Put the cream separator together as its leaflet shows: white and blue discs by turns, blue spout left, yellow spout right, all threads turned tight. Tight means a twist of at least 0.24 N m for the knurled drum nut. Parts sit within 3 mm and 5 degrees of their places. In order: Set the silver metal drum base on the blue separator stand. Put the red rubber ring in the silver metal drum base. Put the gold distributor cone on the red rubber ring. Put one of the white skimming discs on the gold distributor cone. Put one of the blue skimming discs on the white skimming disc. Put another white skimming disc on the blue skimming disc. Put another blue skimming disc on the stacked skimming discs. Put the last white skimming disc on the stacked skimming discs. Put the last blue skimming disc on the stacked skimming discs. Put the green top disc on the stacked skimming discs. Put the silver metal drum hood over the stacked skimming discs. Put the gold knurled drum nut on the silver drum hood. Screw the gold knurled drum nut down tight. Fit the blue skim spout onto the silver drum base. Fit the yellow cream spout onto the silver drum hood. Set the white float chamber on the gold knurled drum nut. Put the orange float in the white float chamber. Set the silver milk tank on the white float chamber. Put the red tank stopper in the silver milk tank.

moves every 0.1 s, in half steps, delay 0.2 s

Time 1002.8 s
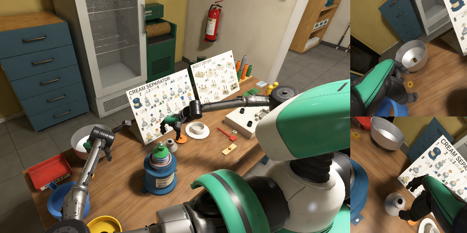C540 R507683432500600500417500556062t515508625i524585626m506585625r490540566l478539560e610611404 L438673389507600506572499431036t515489624i515418626m506456574r490460566l479461559e460617279

L435580498494462507500
L443582498493462505500e502548576
L457578499493466505500e504544573
L471566502495472505500
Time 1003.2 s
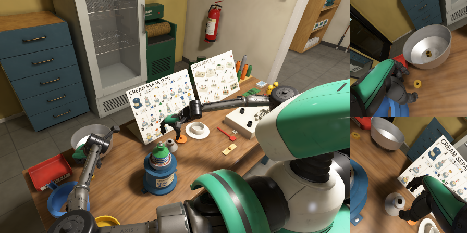C540 R507683432500600500417500556062t515508625i524585626m506585625r490540566l478539560e610611404 L423688389502600502588499452036t515489624i515418626m506456574r490460566l479461559e459624287

L488544499497484503500
hold
hold
hold
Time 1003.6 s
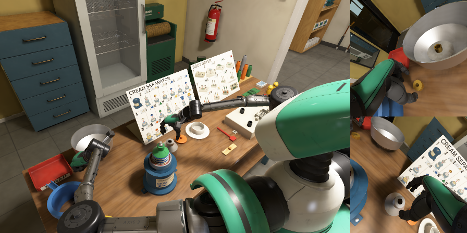C540 R507684432500600500417500556062t515508625i524585626m506585625r490540566l478539560e610611404 L417699389500600499594500467036t515489624i515418626m506456574r490460566l479461559e460630296

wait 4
L503500497
hold
hold
hold
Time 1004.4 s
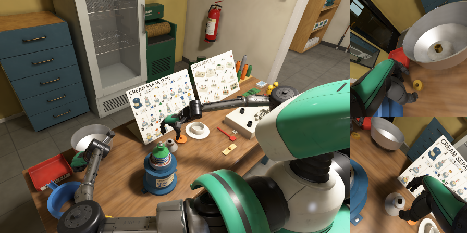C540 R507683432500600500417500556062t515508625i524585626m506585625r490540566l478539560e610611404 L418699389500600499594500467036t515489624i515418626m506456574r490460566l479461559e460630296

Lt500501500i500498500m500500501
Lt500506501i502493501m500499512
Lt500514501i505485501m499486535
Lt500519499i506481499m499463546
Lt500517498i506487499m501443536
Li504492498m501452515
